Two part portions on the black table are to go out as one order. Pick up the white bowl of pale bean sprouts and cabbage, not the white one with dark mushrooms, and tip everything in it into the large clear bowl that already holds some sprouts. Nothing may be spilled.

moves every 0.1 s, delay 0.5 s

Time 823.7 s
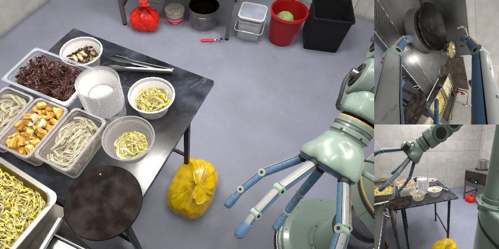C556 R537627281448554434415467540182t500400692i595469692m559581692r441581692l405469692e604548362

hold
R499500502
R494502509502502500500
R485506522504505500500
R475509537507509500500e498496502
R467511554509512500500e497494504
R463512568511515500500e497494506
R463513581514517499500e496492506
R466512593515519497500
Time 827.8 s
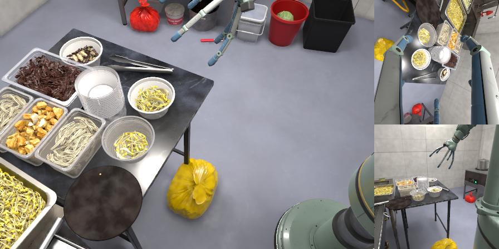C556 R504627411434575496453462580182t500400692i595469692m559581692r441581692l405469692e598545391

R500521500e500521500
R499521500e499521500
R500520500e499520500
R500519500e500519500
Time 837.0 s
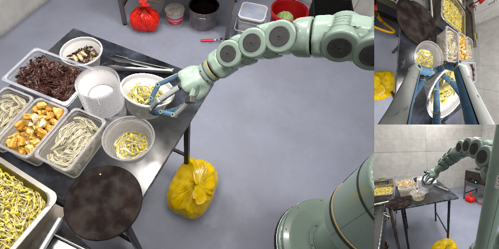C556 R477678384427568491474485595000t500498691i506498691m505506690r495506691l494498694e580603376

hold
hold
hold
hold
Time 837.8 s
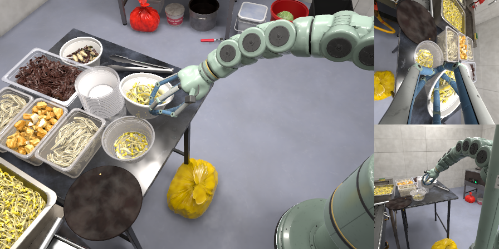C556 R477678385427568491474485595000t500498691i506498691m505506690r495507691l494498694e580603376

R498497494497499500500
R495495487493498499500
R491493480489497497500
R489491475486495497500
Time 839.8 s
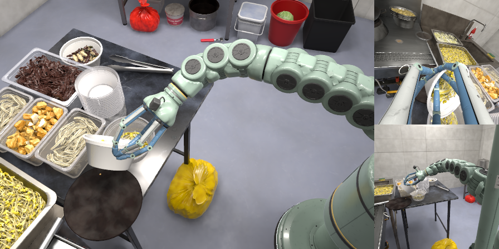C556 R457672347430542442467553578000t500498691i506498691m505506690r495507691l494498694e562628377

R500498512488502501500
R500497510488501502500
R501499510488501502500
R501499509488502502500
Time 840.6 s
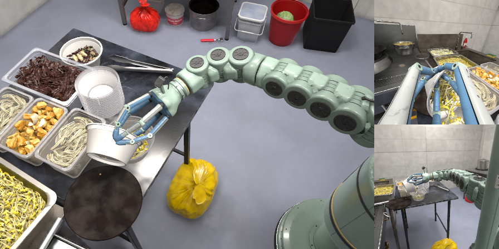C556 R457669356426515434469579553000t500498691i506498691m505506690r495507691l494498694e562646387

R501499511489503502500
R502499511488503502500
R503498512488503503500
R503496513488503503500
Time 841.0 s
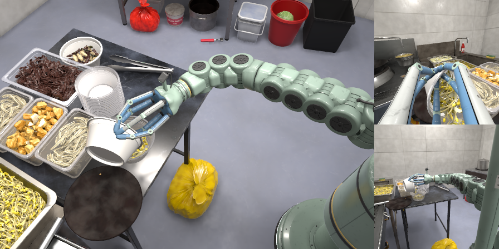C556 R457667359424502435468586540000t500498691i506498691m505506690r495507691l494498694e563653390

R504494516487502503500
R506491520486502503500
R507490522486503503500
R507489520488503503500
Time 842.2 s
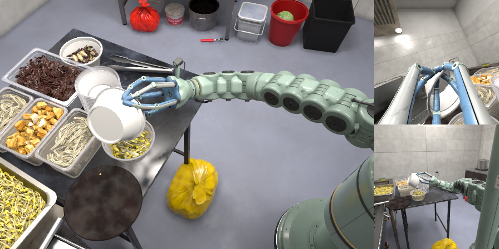C556 R461658379419466452461592499000t500498691i506498691m505506690r495507691l494498694e567665394

hold
R502500501504500499500
R505500502508501498500
R508500503513502497500
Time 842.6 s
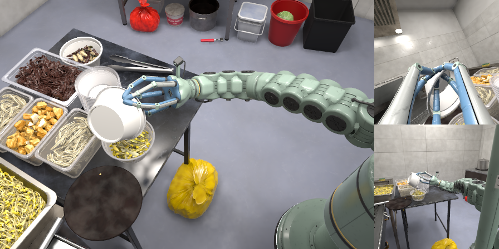C556 R461658379419466452461592499000t500498691i506498691m505506690r495507691l494498694e567665394

R509501503518503496500e513470503
R511501505523503495500
R513501506526502493500
R514503508528502492500
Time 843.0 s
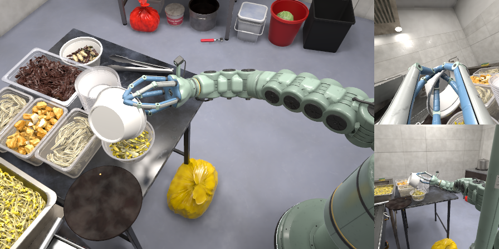C556 R462658379419468451462592503000t500498691i506498691m505506690r495507691l494498694e567664395

R513505507528501491500
R511507509528499490500
R510508511528498490500
R509510512527498490500
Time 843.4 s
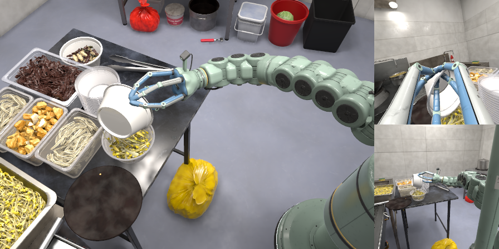C556 R465660380416484449467591526000t500498691i506498691m505506690r495507691l494498694e573651397

R509511512527497490500
R507515513527496490500
R506518514526495490500
R506520515526495490500
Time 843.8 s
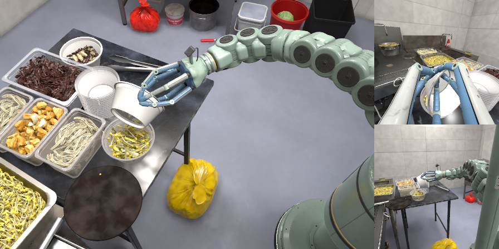C556 R471664384415519450478574564000t500498691i506498691m505506690r495507691l494498694e579633399

R506522514526494491500
R505525514525493492500
R504527515525492492500
R503529515525492493500
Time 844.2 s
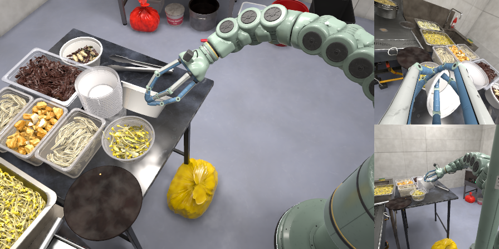C556 R475671389421545458483549585000t500498691i506498691m505506690r495507691l494498694e580620398

R503532515524491494500
R503534515522491495500
R502533513520492496500
R500530509516494497500
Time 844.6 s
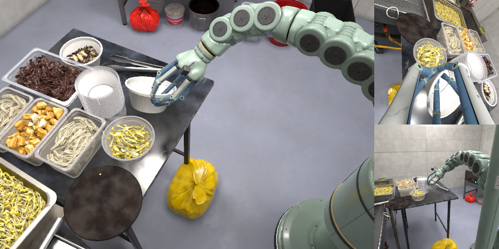C556 R478683398433570475477513596000t500498691i506498691m505506690r495507691l494498694e576616394

R499526506510496498500
R497523502505498499500
R496519501
R497514499
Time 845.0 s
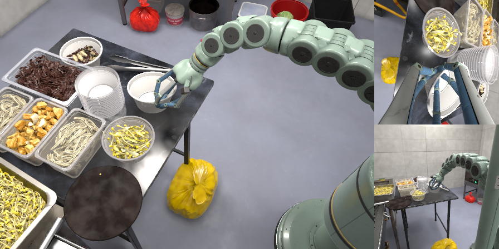C556 R480698405442581492464483592000t500498691i506498691m505506690r495507691l494498694e571620391

R498509498
R499504499500501501500
hold
R500500500
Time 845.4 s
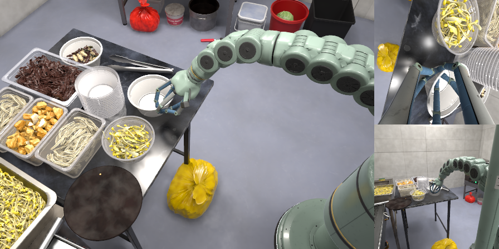C556 R479709408445583499458473587000t500498691i506498691m505506690r495507691l494498694e568625388

hold
hold
hold
R500501499t500518491i477508488m486480488r515480488l528509485
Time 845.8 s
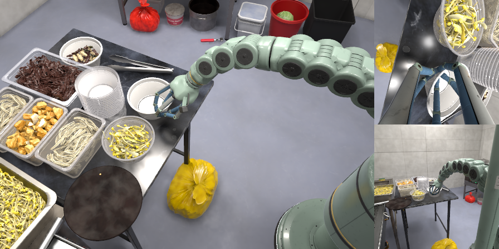C556 R478713408444583500459472587000t500498691i506498691m505506690r495506691l494498694e567628388

Rt500499500i500500501m500500501r500500501l500500501
R501501499i501500500m501501500r500501500l499500500
R501501499t500499500i501500500m501501500r499501500l499500500
Rt500499499i500500499m501501499r499501499l499500499
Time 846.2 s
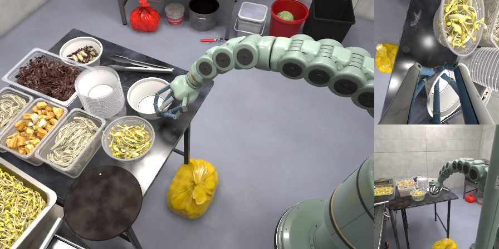C556 R478712408444583500459472587000t500498691i506498691m505506690r495507691l494498694e567628388

R500501499t500498499i501500499m501502500r499501499l499500499
R500501498t500491500i506498499m505507500r495506499l492498498
R501500498t500486500i511496499m510513500r491512499l489496497
R501495498t500482500i516495500m511515500r489515500l486495498
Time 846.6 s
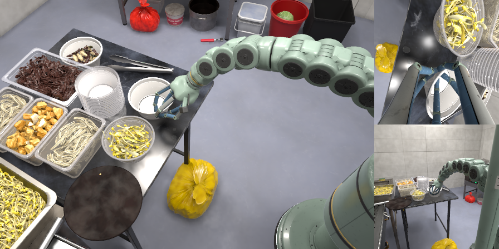C556 R478713407444583500459472587004t500496692i509497692m506508691r494508692l491497695e567628388

R502489497t500483500i517494501m511514501r490514501l486495499
R504483495t500483500i517494500m510513500r491513500l485495499
R506476494t500483500i517495500m510513500r491513500l484495499
R509467493t500483500i517495500m510514500r490514500l484495500
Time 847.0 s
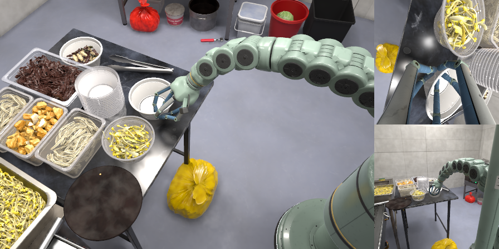C556 R478713407444583500459472587015t500489691i513496691m509513691r491512691l487496694e567628388

R512461493t500483500i517495500m510514500r490514500l484495500
R517458493t500483500i517495500m510514500r490514500l484495500
R520456495t500483500i517495500m510514500r490514500l483495500
R523455496t500483500i517495500m510514500r490514500l483494500
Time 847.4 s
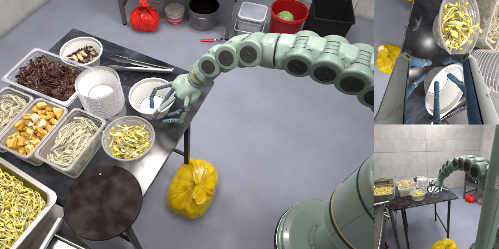C556 R480708405444583500459472587061t500466691i535489691m523531691r478530691l468490692e568624386

R525457497t500484500i517495500m510514500r490514500l483494500
R524462498t500483500i516495500m510514500r490514500l483495500
R521467500t500484500i516495500m510514500r490514500l484495500
R516474501t500486500i516495500m510514500r490514500l484495500
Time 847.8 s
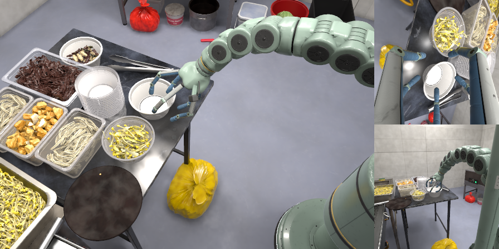C556 R486691402443582500460472587105t500443692i556482691m536549691r465548691l448483692e575610382

R512482500t500488501i515495500m508511500r491512500l484495500
R506492500t500490501l487496500
Rt500493500
Rt500494499
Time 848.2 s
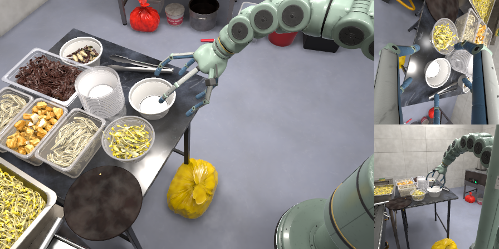C556 R496674401443582500460472587151t500421692i578475692m549568692r452567692l425476692e585596379

hold
hold
hold
hold
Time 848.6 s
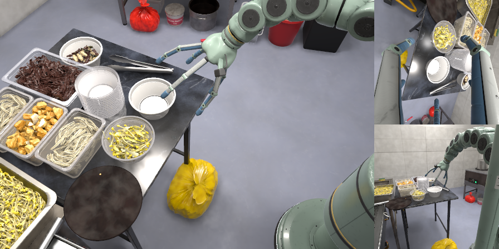C556 R500667401444583500459472587182t500404693i596469692m559581692r441581692l405469692e590590378

hold
hold
hold
hold
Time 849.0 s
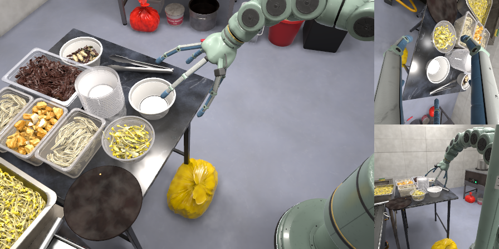C556 R500667401444583500459472587182t500399691i596469692m559581692r441581692l404469692e590590378

hold
hold
hold
hold
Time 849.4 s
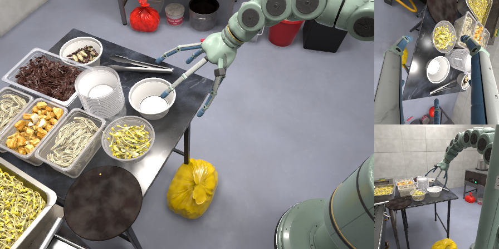C556 R500667401444583500459472587182t500399691i596469692m559581692r441581692l404469692e590590378

hold
hold
hold
hold
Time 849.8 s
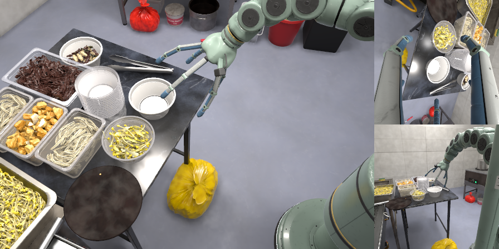C556 R500667401444583500459472587182t500399691i596469692m559581692r441581692l404469692e590590378

hold
hold
hold
hold
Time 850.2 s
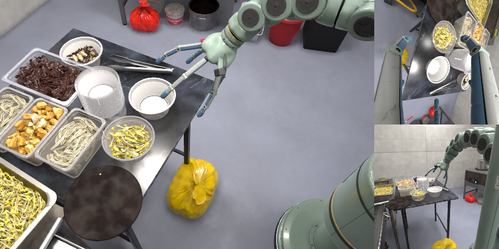C556 R500667401444583500459472587182t500399691i596469692m559581692r441581692l404469692e590590378

done
